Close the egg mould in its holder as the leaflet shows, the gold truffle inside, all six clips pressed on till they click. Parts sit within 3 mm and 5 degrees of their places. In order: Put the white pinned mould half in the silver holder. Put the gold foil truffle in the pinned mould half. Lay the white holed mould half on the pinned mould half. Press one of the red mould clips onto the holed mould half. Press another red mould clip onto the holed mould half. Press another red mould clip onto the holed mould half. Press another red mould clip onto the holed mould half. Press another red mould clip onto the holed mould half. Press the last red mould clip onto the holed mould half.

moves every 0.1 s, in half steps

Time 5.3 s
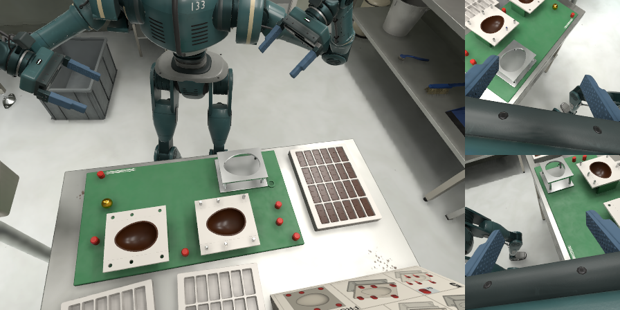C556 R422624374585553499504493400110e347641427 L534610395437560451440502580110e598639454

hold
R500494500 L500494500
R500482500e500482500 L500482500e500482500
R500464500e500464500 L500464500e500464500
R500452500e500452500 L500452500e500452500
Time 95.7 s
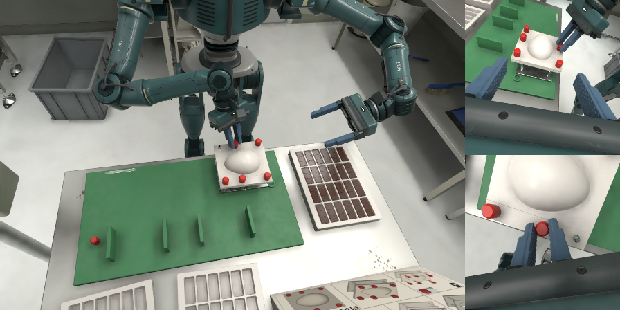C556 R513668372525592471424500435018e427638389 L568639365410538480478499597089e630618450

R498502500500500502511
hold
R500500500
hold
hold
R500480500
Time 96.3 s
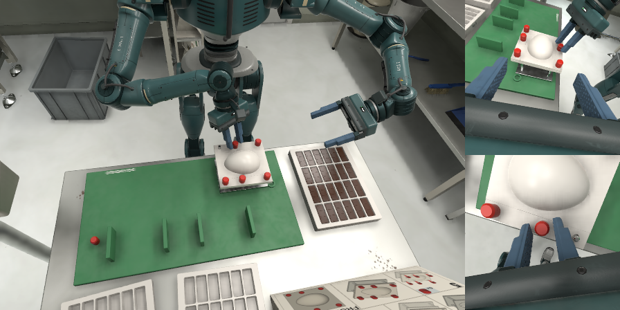C556 R513668372524593471424499435029e428638389 L568639365410538480478499597089e630618450

R495462495500500498503
R469466477500504498500
R439486456500508500500
R422498441500510500500
R415506437498510500500
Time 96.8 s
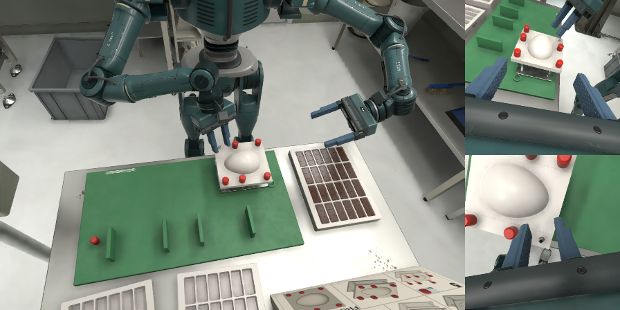C556 R503662364523592469421500439032e419634390 L568639365410538480478499597089e630618450

R413508435498510500500
R411506435498510500500
R411502435498512498500
R411500435498514498500
R413500435498514500500
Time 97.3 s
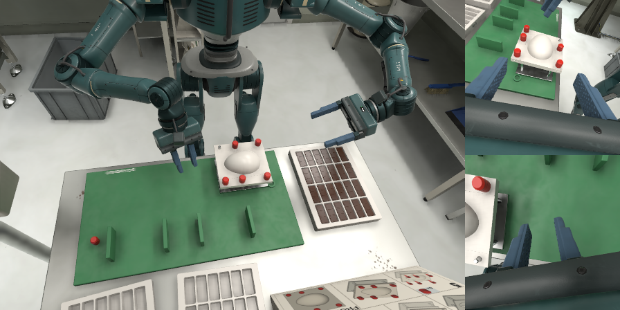C556 R478663345520592465414499448032e402630396 L568639365410538480478499597089e630618450

R413500435498512500500
R413500435498512498500
R411500435498512498500
R411502435498514498500
R413504435498514498500
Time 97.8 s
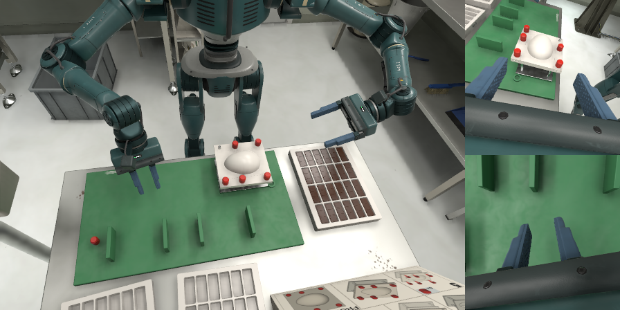C556 R455664328517591462409500458032e394626401 L568639365410538480478499597089e630618450

R413508435498514500500
R413510437498512500500
R415516439496510499500
R415522439496508499500
R420530442498508500500
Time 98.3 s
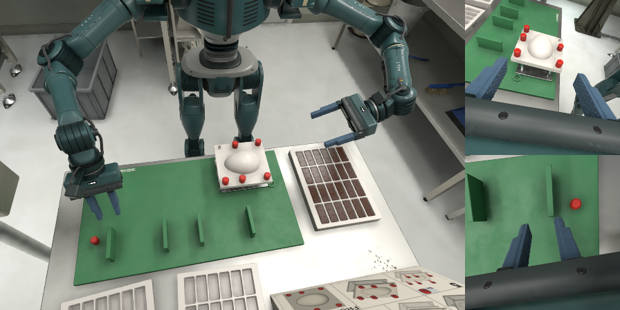C556 R433668311514590459406500467032e393624402 L568639365410538480478499597089e630618450

R427532447498510500500
R446528459498508500500
R464520472498506500500
R483510487
hold
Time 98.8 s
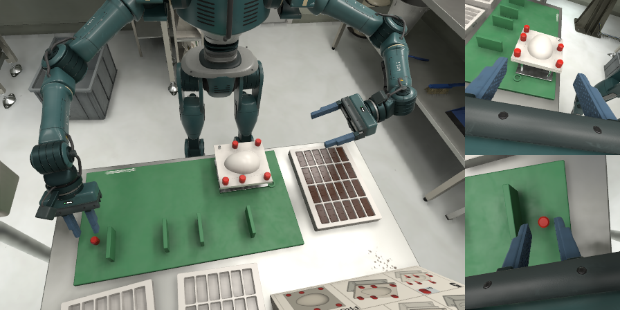C556 R423674302512590457404500472032e396625399 L568639365410538480478499597089e630618450

hold
R500500500
R500504498
R501516496
R503532493500500498500
R505540493
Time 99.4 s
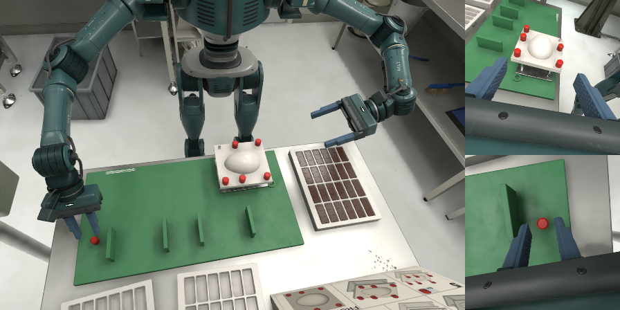C556 R423677302512589457404500472032e397626398 L568639365410538480478499597089e630618450

R503540493
R501536496
R502530498
R500518498
R500506500
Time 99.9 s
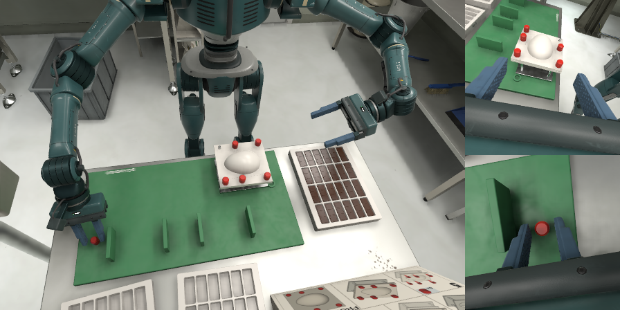C556 R423685301513589457404500472032e400629397 L568639365410538480478499597089e630618450

hold
R500500500500500500468
hold
hold
hold
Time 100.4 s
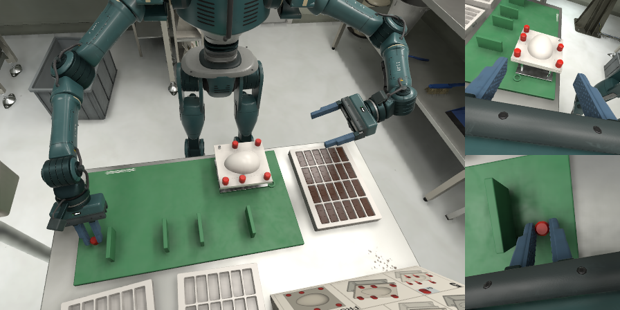C556 R423685301513589457404500472018e400629397 L568639365410538480478499597089e630618450

hold
hold
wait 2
R502478502
R507454507
R522432520500498500500
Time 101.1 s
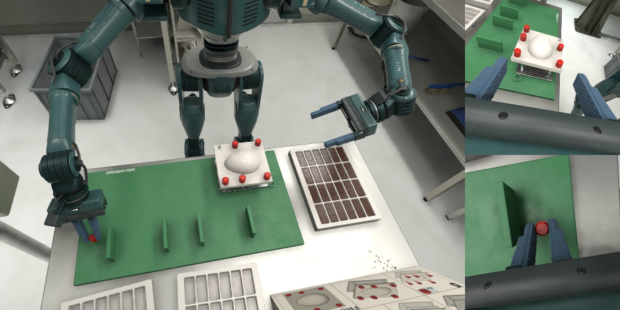C556 R424681301513589457404500472018e399628398 L568639365410538480478499597089e630618450

R542422537500494500500
R554420551500494500500
R562424560502494500500
R569440566502492500500
R578456571502492500500
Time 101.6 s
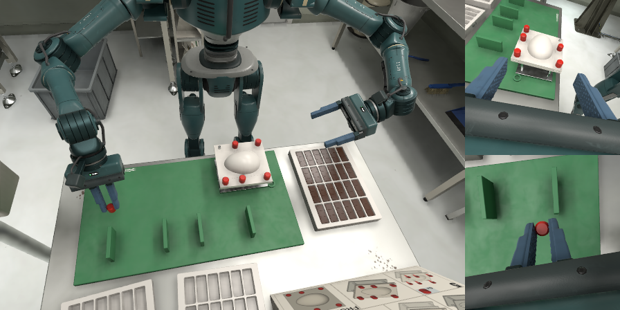C556 R439661316515589457406500466018e391623402 L568639365410538480478499597089e630618450

R583478576502490500500
R586492580502488500500
R584504580502488500500
R586510581500488500500
R586516580500488500500
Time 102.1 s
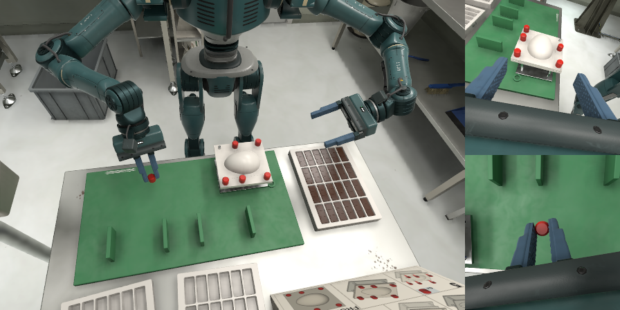C556 R461660337519589459410500457018e391625404 L568639365410538480478499597089e630618450

R586518580502488500500
R586516580502488500500
R584514580500488500500
R584510580500490500500
R584504580500492500500
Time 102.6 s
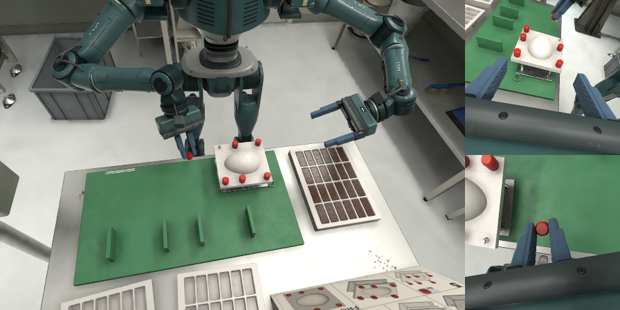C556 R483663358523589461414500449018e398632400 L568639365410538480478499597089e630618450

R581496576500492500500
R577490573500490500500
R561486556502492500500
R542490539
R522496520500498500500
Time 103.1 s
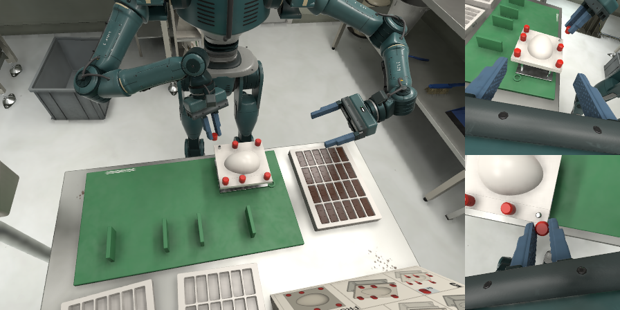C556 R498661374525590463417500444018e413637394 L568639365410538480478499597089e630618450

hold
hold
hold
R508506488
R516512479
R516514477
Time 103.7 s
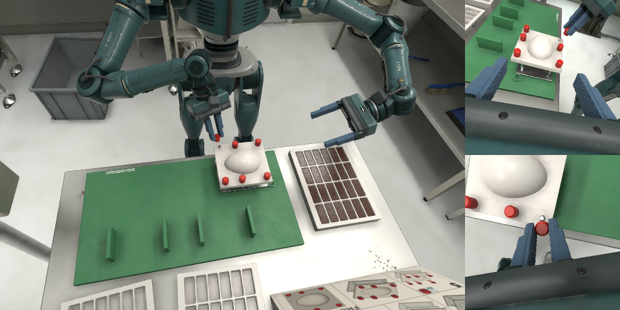C556 R500662372525589463417500444018e415637393 L568639365410538480478499597089e630618450

R511516484
R507516493
R502516498
R500516498
R500518498
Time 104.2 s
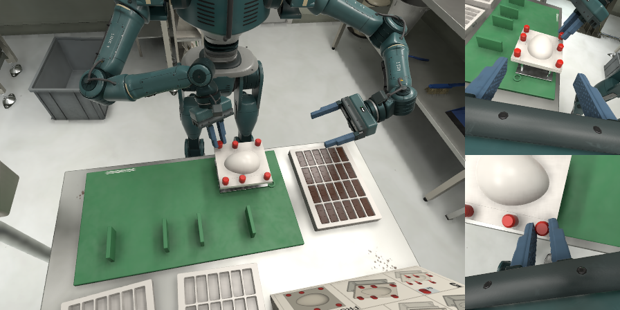C556 R502666369525589463417500444018e416639394 L568639365410538480478499597089e630618450

R502520498
R502518498
R500512500
hold
hold
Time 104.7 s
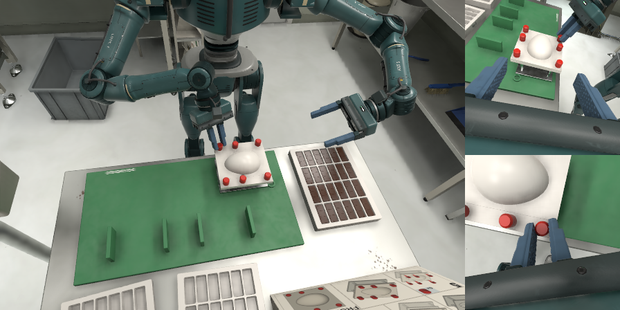C556 R502668369526589462417500444018e415640395 L568639365410538480478499597089e630618450

R500502500
R498494500
R498492500
hold
hold
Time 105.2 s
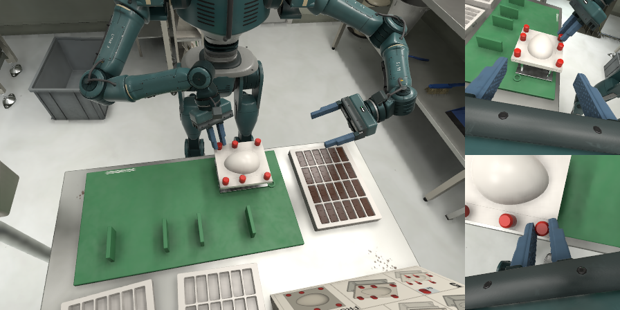C556 R501667369525590463417500444018e415639394 L568639365410538480478499597089e630618450

hold
R502502500
R502504500
R500504500
R500502500500500500514
R500502502500500500511
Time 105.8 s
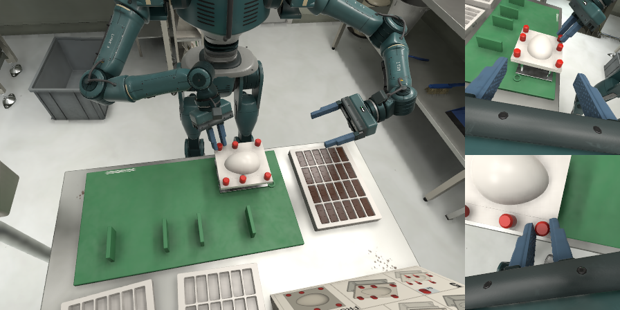C556 R502668369526589463417500444024e415639395 L568639365410538480478499597089e630618450

hold
hold
R498500500
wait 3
R500484500
R498466500500500500531
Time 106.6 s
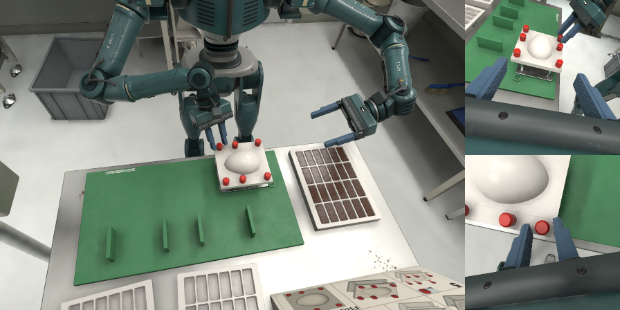C556 R501667369525589463417500444029e415639395 L568639365410538480478499597089e630618450

R484452503
R465448509
R448450514
R442454515
R454468513
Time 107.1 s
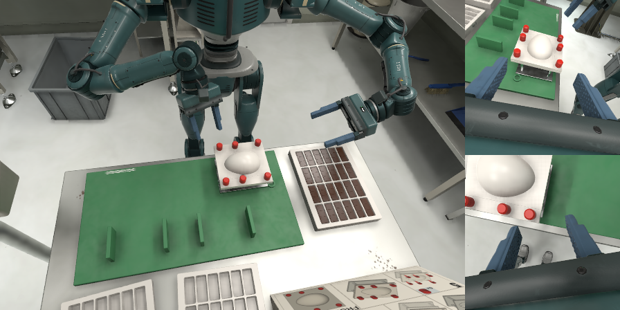C556 R493656371526589463417500444060e408633395 L568639365410538480478499597089e630618450

R469480508
R485490505
hold
hold
hold
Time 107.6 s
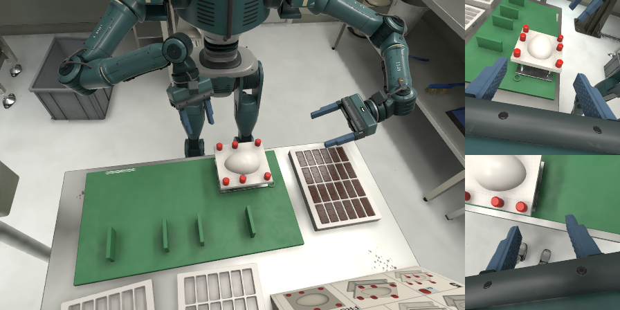C556 R488652373525589463417500444060e404631396 L568639365410538480478499597089e630618450

hold
hold
hold
hold
hold
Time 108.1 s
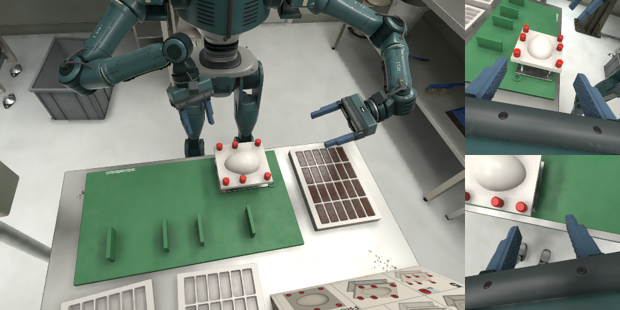C556 R488652373525589463417500444060e404631396 L568639365410538480478499597089e630618450

done
